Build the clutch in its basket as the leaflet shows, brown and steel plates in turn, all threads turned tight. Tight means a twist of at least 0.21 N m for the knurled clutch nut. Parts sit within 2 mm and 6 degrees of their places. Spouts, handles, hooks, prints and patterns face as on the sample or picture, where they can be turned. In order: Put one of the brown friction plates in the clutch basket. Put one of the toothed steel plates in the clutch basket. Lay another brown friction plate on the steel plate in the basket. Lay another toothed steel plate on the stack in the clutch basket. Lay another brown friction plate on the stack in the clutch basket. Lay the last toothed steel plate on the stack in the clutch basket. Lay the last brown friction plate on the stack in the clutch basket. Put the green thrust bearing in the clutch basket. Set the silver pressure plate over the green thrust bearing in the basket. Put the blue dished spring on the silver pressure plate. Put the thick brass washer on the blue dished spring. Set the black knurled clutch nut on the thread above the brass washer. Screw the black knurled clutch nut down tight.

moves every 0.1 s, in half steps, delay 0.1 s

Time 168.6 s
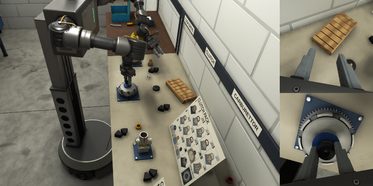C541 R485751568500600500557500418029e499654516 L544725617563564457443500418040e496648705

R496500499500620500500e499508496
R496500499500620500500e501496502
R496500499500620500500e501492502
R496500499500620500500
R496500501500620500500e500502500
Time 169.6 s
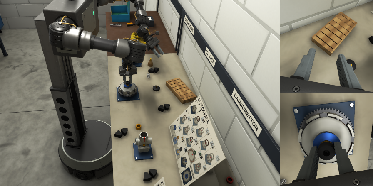C541 R485751568500600500401500483029e499656515 L543724616563564457443500418040e496648705

R498500501500620500500e500500500
R499500502500620500500e501496504
R499500502500620500500
R499500502500610500500
R500500500500594500500
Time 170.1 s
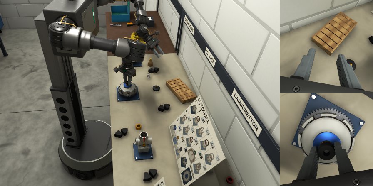C541 R485751568500600500433500574029e499656515 L543724617563564457443500418040e496648705

R500500500500564500500e498506499
R500500500500532500500
hold
R500500500500502500500
hold
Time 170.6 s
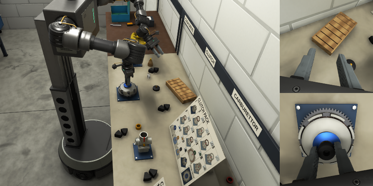C541 R485751568500600500465500594029e498658514 L543724617563564457443500418040e496648705

hold
R500500500500500500510
R500500500500500500509
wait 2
R500500500500496500500
R500500500500472500500
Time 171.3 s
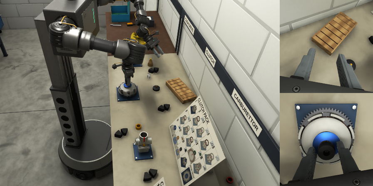C541 R485751568500600500465500594038e498658514 L543724617563564457443500418040e496648705

R500500500500444500500
R500500500500416500500
R498500499500396500500
R498500499500384500500e504476514
R500498500500380500500
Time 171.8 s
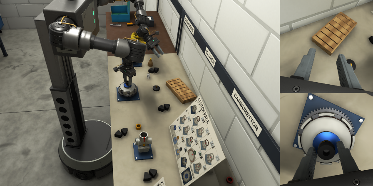C541 R485751568500600500424500565038e499656515 L543724617563564457443500418040e496648705

R500498500500380500500
R500500500500380500500e504474514
R501500498500380500500
R500500500500380500500
R500500500500382500500
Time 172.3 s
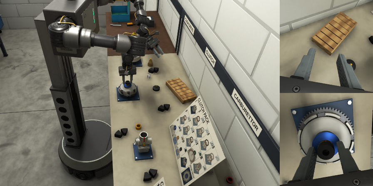C541 R485751568500600500405500470038e500649519 L543724617563564457443500418040e496648705

R498500499500380500500e503470518
R500498500500380500500
R500498500500380500500e501490504
R500500500500380500500
R498502499502380501500e500498500
